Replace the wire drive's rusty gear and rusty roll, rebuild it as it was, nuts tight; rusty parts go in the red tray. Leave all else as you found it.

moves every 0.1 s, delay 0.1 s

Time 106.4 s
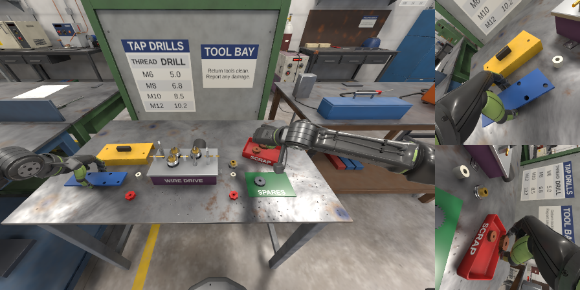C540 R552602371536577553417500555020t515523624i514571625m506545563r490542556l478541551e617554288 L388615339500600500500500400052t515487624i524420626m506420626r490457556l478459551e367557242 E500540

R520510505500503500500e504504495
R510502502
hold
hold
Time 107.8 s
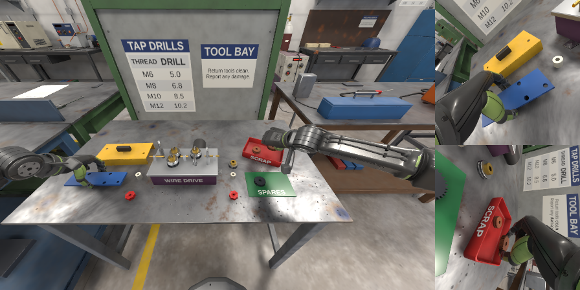C540 R562606374538577552419500559020t515523624i514571625m506545562r490543556l478541551e619555285 L388615339500600500500500400052t515487624i524420626m506420626r490457556l478459551e367557242 E500540

R500516501
R500517500
R501515499
R501512499t501515496i503484496
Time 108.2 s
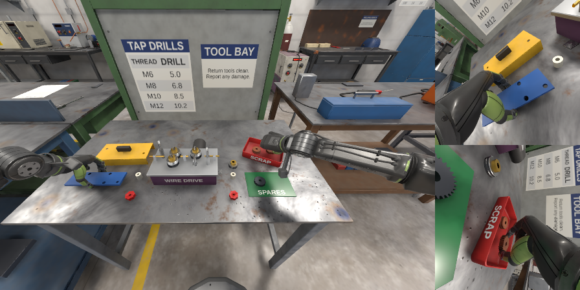C540 R562613375538577552419500559020t515523624i514571625m506545562r490543556l478541551e618558286 L388615339500600500500500400052t514487624i523420626m507420626r490457556l478459551e367557242 E500540

R501506499t500505499i501495499
R501501499t500499500i500501500
R501499499t500497500i499503500
Rt500495500i499505500
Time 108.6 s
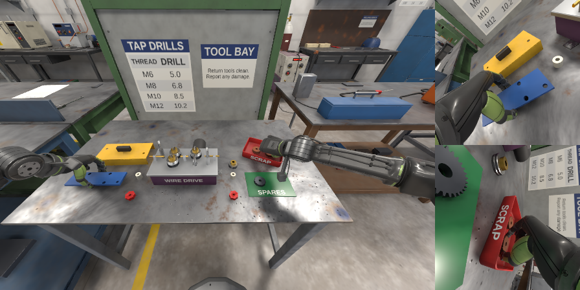C540 R562617375538577552419500559022t515521624i515572625m506545562r490543556l478541551e618560286 L388615339500600500500500400052t514487624i523420626m507420626r490457556l478459551e367557242 E500540

Rt500494500i500506500m500499505r500498503l500500503
Rt501496500i501504500m500499506r500499503l500499503
Rt500498500m500500506r500498507l501498506
Rm500500506r500500504l500499504 Lt503470493m500516496
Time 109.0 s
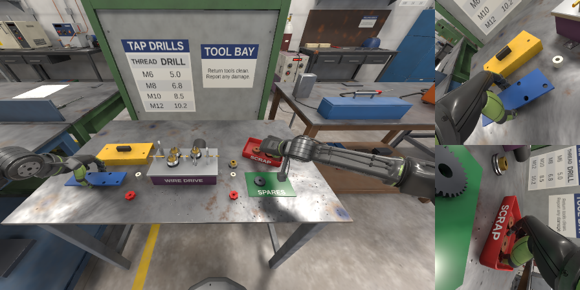C540 R562617375538577552419500559030t515516624i514578625m506544566r490542558l478541553e618560286 L388615339500600500500500400052t514487624i523420626m507420626r490457556l478459551e367557242 E500540

Rm500500505r500500504l500500503
Rm500499504r500500502l500500502
Rt500501500r500500502
Rm500500501
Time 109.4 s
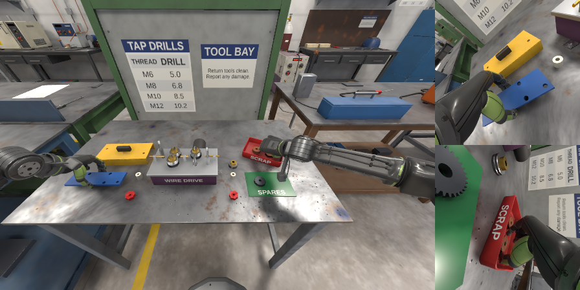C540 R562617375538577552419500559030t515515624i515578625m506543573r490541564l478540558e618560286 L388615339500600500500500400052t514487624i523420626m507420626r490457556l478459551e367557242 E500540

Rr500499501l500500501
R501494499r500499501
R501489499
R501483499r500500501
R500479497500500501500r500500501
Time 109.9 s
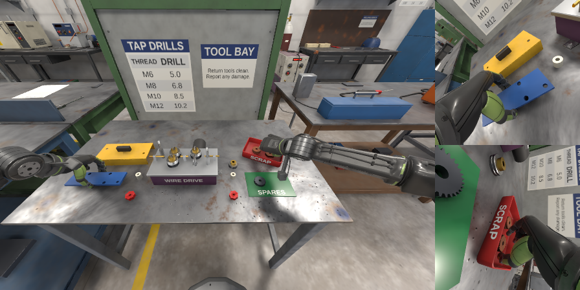C540 R562615375538577552419500559030t515516624i515578625m506544574r490540565l478540559e618559286 L388615339500600500500500400052t514487624i523420626m507420626r490457556l478459551e367557242 E500540

R497479491497498502500
R494482485493495503500
R491489478489493505500
R488496473487492506500e504489494
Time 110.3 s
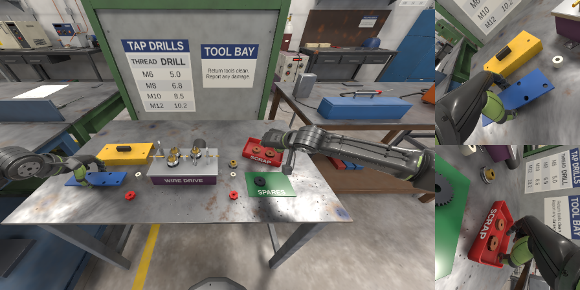C540 R560607372534580549417501556030t515516624i515578625m506544574r490540566l478540559e619555284 L388615339500600500500500400052t514487624i523420626m507420626r490457556l478459551e367557242 E500540

R487499472486491506500e503489495 Lt504470493m499516496
R487499472485491507500e502495497
R487500471485491507500e502499497
R487500471485491507500
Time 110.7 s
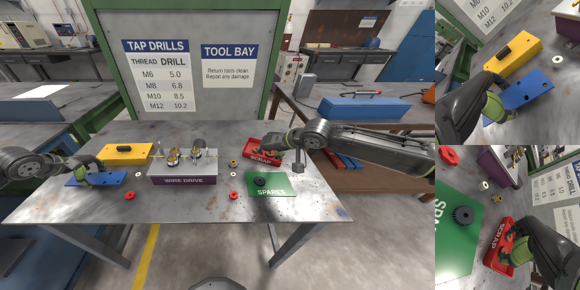C540 R553606359521592535411503545030t515516624i515578625m506544574r490540566l478540559e621551282 L388615339500600500500500400052t516487624i523420626m507420626r490457556l478459551e367557243 E500540

R487501471485491506500
R487499472486491506500
R488500473486492506500
R489500476487492506500
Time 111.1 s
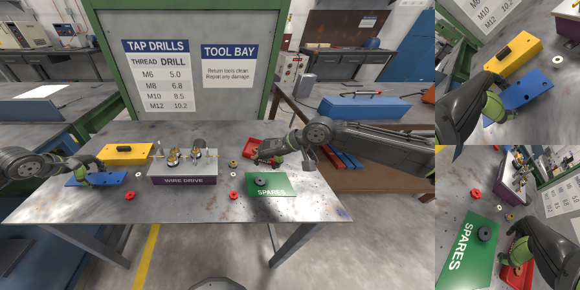C540 R547607346508598516405503531030t515516624i515578625m506544574r490540566l478540559e621552282 L388615339500600500500500400052t516487624i523420626m506420626r490457556l478459551e367557243 E500540

R491500482490494505500
R495500488493496503500 Lt501470493
R498499493
hold
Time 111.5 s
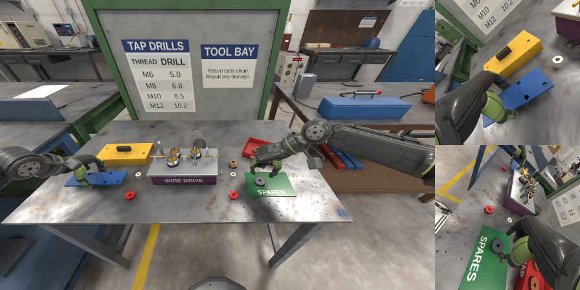C540 R542607338500600501402500522030t515516624i515578625m506544574r490540566l478540559e620553283 L388615339500600500500500400052t516487624i523420626m506420626r490457556l478459551e367557243 E500540

hold
hold
R502505501
R502511502
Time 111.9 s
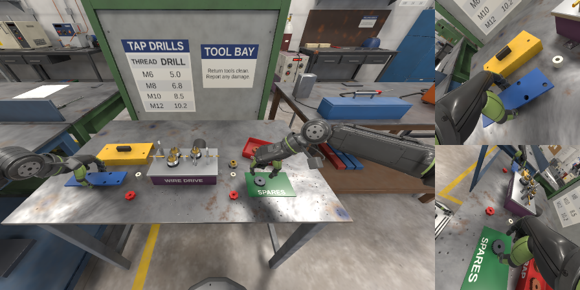C540 R542607338500600500402500521030t515516624i515578625m506544574r490540566l478540559e620554283 L388615339500600500500500400052t516487624i523420626m506420626r490457556l478459551e367557243 E500540

R502516501
R501517501t500505500i500495500
R501515500e500504501
R501512499i500495500e500501502
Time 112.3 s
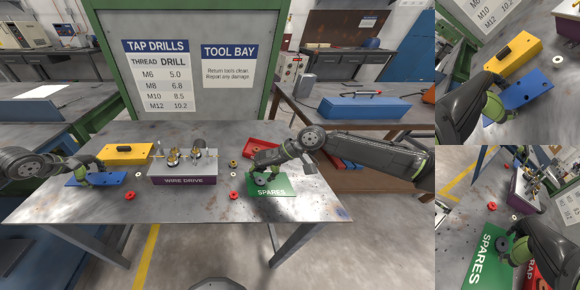C540 R542615338500600500402500521026t515518624i515576625m506544574r490540566l478540559e620556284 L388615339500600500500500400052t516487624i523420626m506420626r490457556l478459551e367557243 E500540

R501506499t500504500i500495500 Lt500470493
R501501499i500495500
Rt500499500i500499500
Rt501509498i501490498m500500499r500500499l501500499
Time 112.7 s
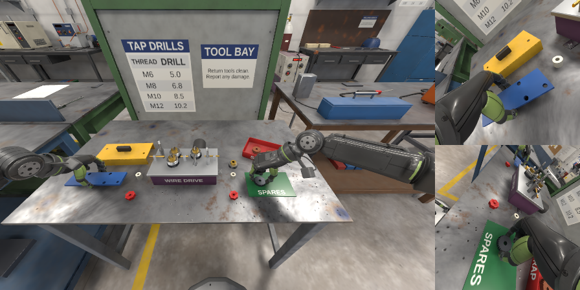C540 R542617338500600500402500521022t515521624i515572626m506544574r490540566l478540559e620557284 L388615339500600500500500400052t514487624i523420626m506420626r490457556l478459551e367557243 E500540

Rt501519496i502481495m500500497r500500497l501500498
Rt502526493i503475492l501500497
Rm500500497r500500497
Rt502526493i504474492m500500497r500500497l500500498
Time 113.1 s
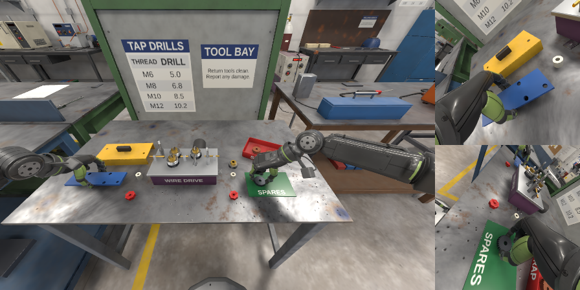C540 R542617338500600500402500521019t515522624i514571625m506544571r490540564l479540557e620557284 L388615339500600500500500400052t514487624i523420626m506420626r490457556l478459551e367557243 E500540

R501498499m500500497r500500497l500500498
R501495499m500500497r500500497l500501498
R501490499i504475492m500500497r500500497l501501498
R501485499
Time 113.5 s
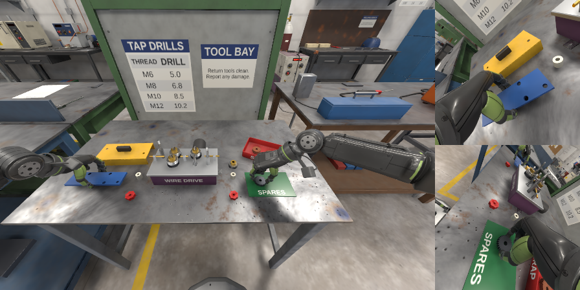C540 R542616338500600500402500521019t515522624i514570625m507544567r490540560l479540554e620556284 L388615339500600500500500400052t514487624i523420626m506420626r490457556l478459551e367557242 E500540

R496479500t502526492m500500497r500501497l500501498
R489471501
R478465502 Lt503470493
R468464503m500501498r499501499l500501499e482481519
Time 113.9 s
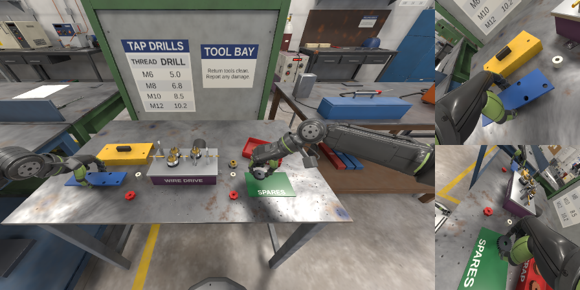C540 R539606339500600500402500522019t515523624i514570625m507544564r491541557l479541552e619553285 L388615339500600500500500400052t514487624i523420626m506420626r490457556l478459551e367557242 E500540

R462464504e476478523
R460464503
R460463503500500501500r500501499
R462465503
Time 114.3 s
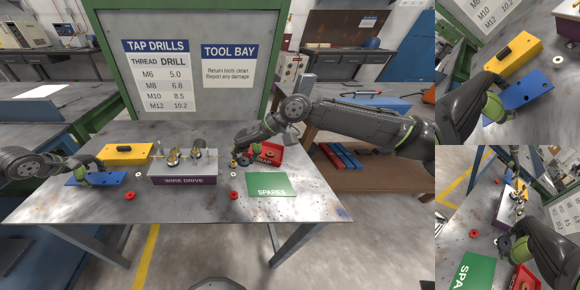C540 R522590341500600500402500521020t515523624i514570625m507545563r490542557l478542551e610545294 L388615339500600500500500400052t515487624i523420626m506420626r490457556l478459551e367557242 E500540

R460468504e467480519
R455474505e462480519
R451482505e458485519
R450491505e456491518
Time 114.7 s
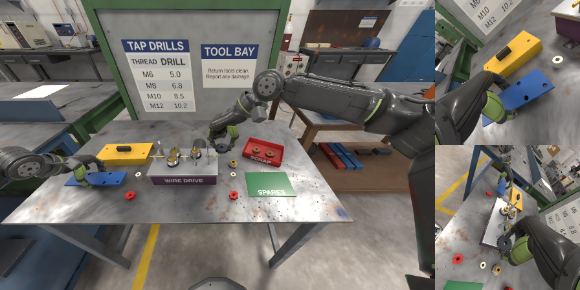C540 R502578344500600500402500521020t515523624i514570625m507545562r490542556l478542551e595536303 L388615339500600500500500400052t515487624i523420626m506420626r490457556l478459551e367557242 E500540

R453501505e458497516
R459511504e463503513
R472517503e474507509
R489519501e489509505
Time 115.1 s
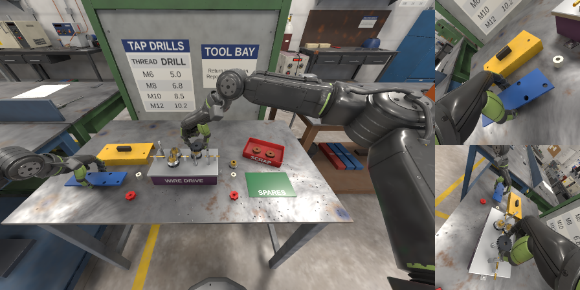C540 R483580346500600500402500521020t515523624i514570625m507545562r490542556l478542551e577535310 L389615339500600500500500400052t515487624i523420626m506420626r490457556l478459551e368557242 E500540

R500514499
hold
R501500498
hold
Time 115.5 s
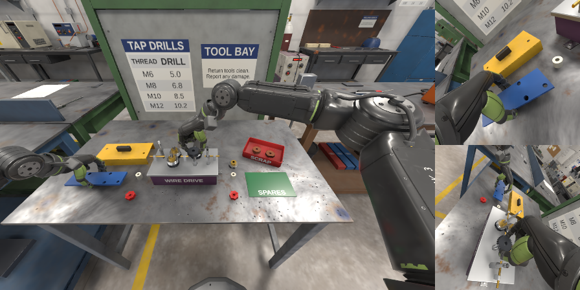C540 R481585346500600500402500522020t515523624i514570625m507545562r490542556l478542551e574537311 L389614339500600500500500400052t515487624i523420626m506420626r490457556l478459551e367557242 E500540

R501499499
R501500500
R502501500
R501503500
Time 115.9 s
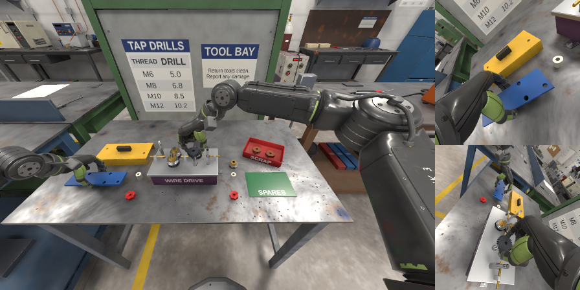C540 R481586347500600500402500522020t515523624i514570625m507545562r490542556l478542551e574538311 L389615339500600500500500400052t515487624i523420626m506420626r490457556l478459551e367557242 E500540

R501504500
R501503499
R501503499
R501503499
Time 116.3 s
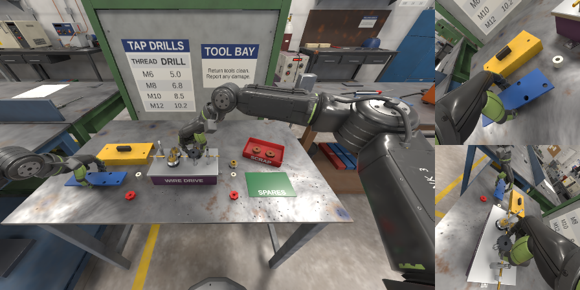C540 R481588347500600500402500521020t515523624i514570625m507545562r490542556l478542551e574539312 L389615339500600500500500400052t515487624i523420626m506420626r490457556l478459551e367557242 E500540

R501504499
R501504498
R501503498
R501502499
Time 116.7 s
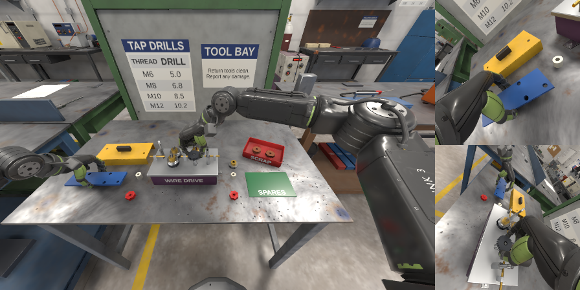C540 R481590347500600500402500521020t515523624i514570625m507545562r490542556l478542551e574540312 L389615339500600500500500400052t515487624i523420626m506420626r490457556l478459551e367557242 E500540

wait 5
R502498499
hold
Rt501525492r500501500
R501498498
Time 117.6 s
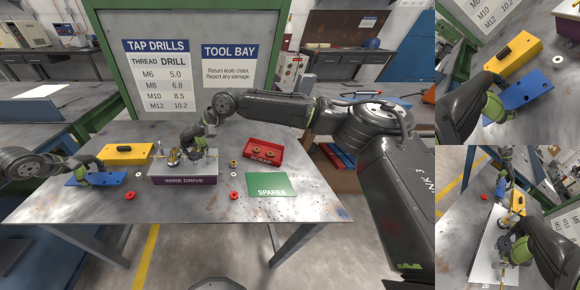C540 R481591347500600500402500521020t515523624i514570625m507545562r490542556l478542551e575540312 L389615339500600500500500400052t515487624i523420626m506420626r490457556l478459551e367557242 E500540

hold
Rt502523493i504477493
R501499499503500500500t502519495i503480495
R501500498506500499500t502517496i503483496
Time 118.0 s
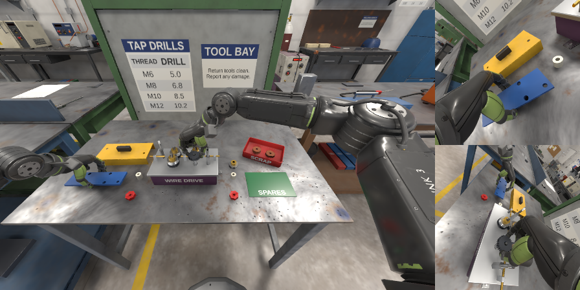C540 R481591347500600500402500521020t513523624i514570625m507545562r490543556l478542551e575540312 L389615339500600500500500400052t515487624i523420626m506420626r490457556l478459551e367557242 E500540

R501501497510500498500t502515497i502485497
R501502496514500497500t502514497i502486497e498482496
R500503496516500496500t502513498i502487497
R500503496517500496500t502512498
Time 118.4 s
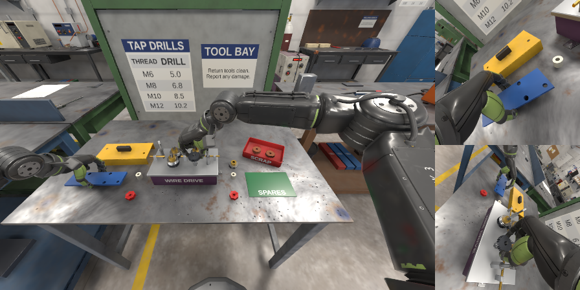C540 R481592346503599515402500521020t513522624i515571625m507545562r490543556l478542551e575536311 L389615339500600500500500400052t515487624i523420626m506420626r490457556l478459551e367557242 E500540

R501504496517500497500t502511498i502488498
R501505495517500497500i501489498
R501505495517500496500
R500505496517500496500e490495500
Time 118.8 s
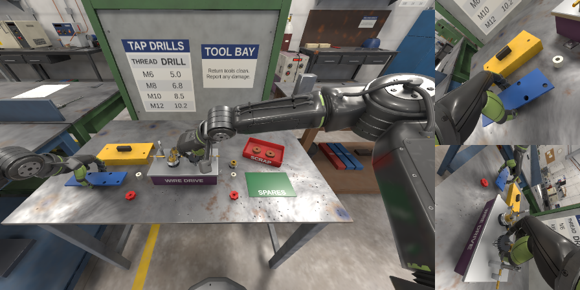C540 R481594346508592539402500521021t514522624i516571626m507545562r490543556l478542551e574529309 L389615339500600500500500400052t515487624i523420626m506420626r490457556l478459551e368557242 E500540

R500504496515500497500t502510498e490498501
R501503497513500498500
R501504498509501498500
R501506498506501499500
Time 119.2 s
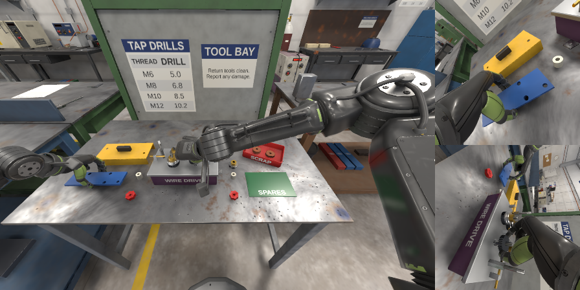C540 R481595346512580559402500521021t514522624i515571626m507545562r490543556l478542551e571528309 L389615339500600500500500400052t515487624i523420626m506420626r490457556l478459551e368557242 E500540

R501508498
R501508498
R501504499
Ri501489498
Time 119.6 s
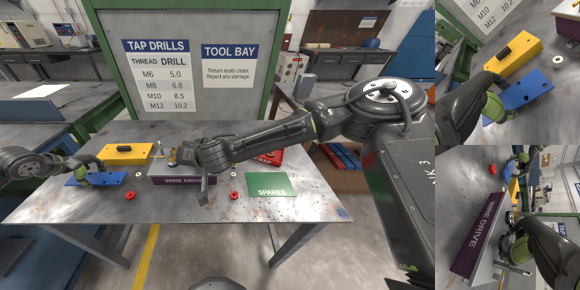C540 R481599346514576563402500522021t514522624i515571626m507545562r490543556l478542551e569531311 L389615339500600500500500400052t515487624i523420626m506420626r490457556l478459551e368557242 E500540

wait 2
R501499499t501505499i501495499
Rt499500500i501500500
Rt500498500i500502500
Rt500496500i500504500
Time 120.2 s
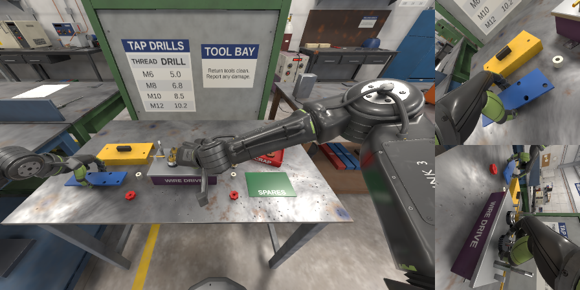C540 R481599346514577563402500522022t514521624i515572626m507545562r490543556l478542551e569532311 L389615339500600500500500400052t515487624i523420626m506420626r490457556l478459551e367557242 E500540

Rt500494500i499506500m500499503r500499502l500499501
Rt501496500i500505500m500499506r500500504l501497503
R501499499i500502500r500499504l500499503
Rm500500506r500497504l500498505
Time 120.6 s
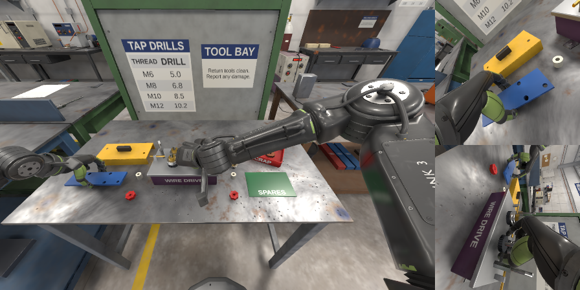C540 R481599346514577563402500522029t514516624i515578626m507544565r490542558l478541552e569532311 L389615339500600500500500400052t515487624i523420626m506420626r490457556l478459551e367557242 E500540

R501496499m500500506r500497504l500499504
R501490499r500499504l501499504
R501483499r500501503
R501477498m500500501r500500502l500500502
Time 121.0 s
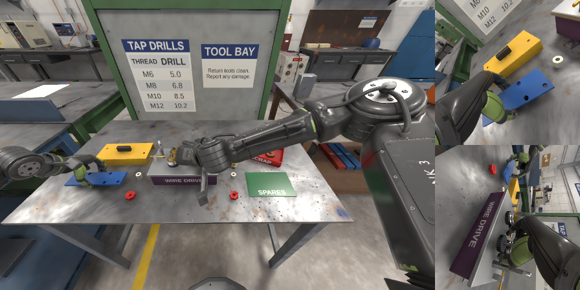C540 R481598346514577563402500522030t515516624i515578626m507543573r490540563l478539558e569531310 L389615339500600500500500400052t515487624i523420626m506420626r490457556l478459551e368557242 E500540

R501473498r500500502l500500501e501480492
R502472499e501479491
R503472500e503481490
R504471500499500500500
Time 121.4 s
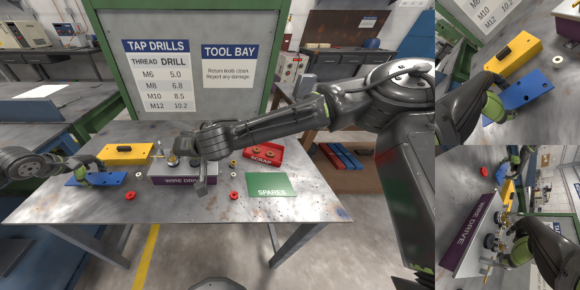C540 R481587346514576563402500522030t515516624i515578626m507543574r490540566l479539559e570523307 L389615339500600500500500400052t515487624i523420626m506420626r490457556l478459551e368557242 E500540

R513475504494500501500
R529483511488501503500
R540491517484502504500
R544495519482502505500
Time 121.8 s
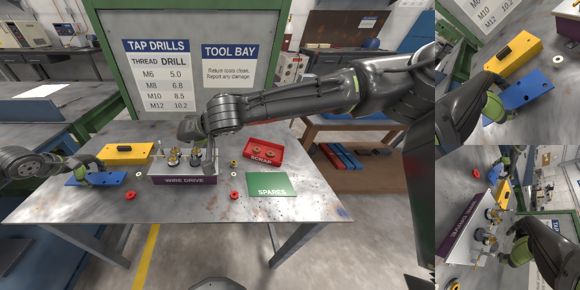C540 R487577348513582555403500522030t515516624i515578626m507543574r490540566l479539559e578518303 L389614339500600500500500400052t515487624i523420626m506420626r490457556l478459551e368557243 E500540

R543503518482502505500 Lt503470494i500515498m499516496
R541514517483502504500
R536527514485501503500e519529503
R528539511488501503500e513528504
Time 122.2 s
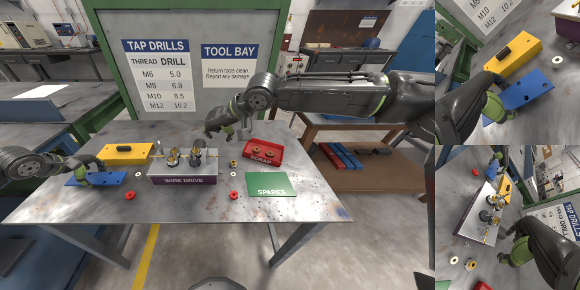C540 R505580356508595531403499526030t515516624i515578626m507543574r490540566l479539559e592527301 L389614339500600500500500400052t515487624i524420626m506420626r490457556l478459551e367557242 E500540

R522545509491501502500
R519546507493501501500
R516538506494501501500
R512527504496501501500
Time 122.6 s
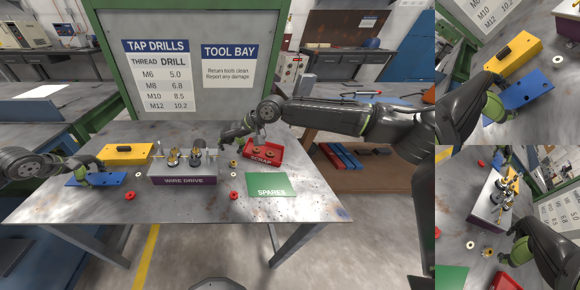C540 R515599359504599516404500527030t515516624i515578626m507543574r490540566l479539559e597541302 L388615339500600500500500400052t515487624i524420626m506420626r490457556l478459551e367557242 E500540

R507515502498500501500
R503505500
R501499499500500500500
hold
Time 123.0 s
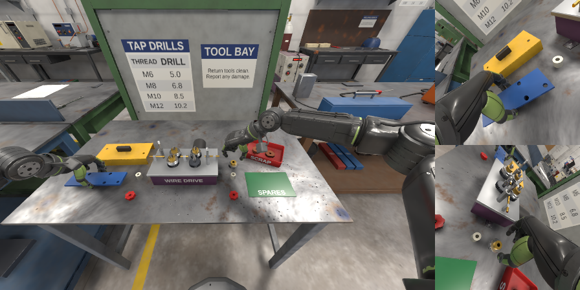C540 R518607361503599512404500528030t515516624i515578626m507543574r490540566l479539559e598547303 L388615339500600500500500400052t515487624i524420626m506420626r490457556l478459551e367557242 E500540

hold
R502505498
R502511498e499502501
R502516498
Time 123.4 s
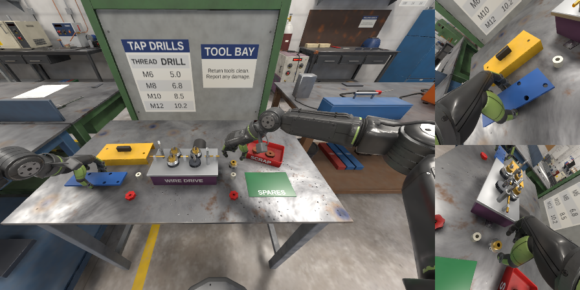C540 R519608361503599512404500528030t515516624i515578626m507543574r490540566l479539559e599547303 L388615339500600500500500400052t515487624i524420626m506420626r490457556l478459551e367557242 E500540

R501517499t500505500i500494500
R501516499
R501511499i500494500
R501506499t500504500i500494500
